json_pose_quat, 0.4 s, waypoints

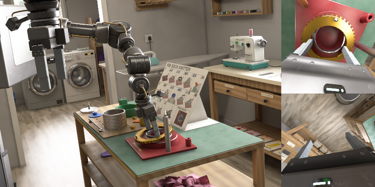R 397 -494 426, 0 0 -100, 0 100 0, 110. L 558 146 70, 17 7 -98, 38 -92 0, 98. Base. Camera 676 -1294 557, -10 97 -22, 99 8 -10
{"right": {"position": [0.397, -0.494, 0.426], "rotation": [0.001, 0.000, -1.000, 0.000], "gripper": 0.110}, "left": {"position": [0.558, 0.146, 0.070], "rotation": [0.017, -0.976, -0.195, -0.091], "gripper": 0.098}, "base": [0.000, 0.000, 0.000]}

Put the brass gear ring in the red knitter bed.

{"right": {"position": [0.396, -0.494, 0.427], "rotation": [0.000, 0.000, -1.000, 0.000]}, "left": {"position": [0.557, 0.146, 0.069], "rotation": [0.018, -0.976, -0.195, -0.094], "gripper": 0.083}}
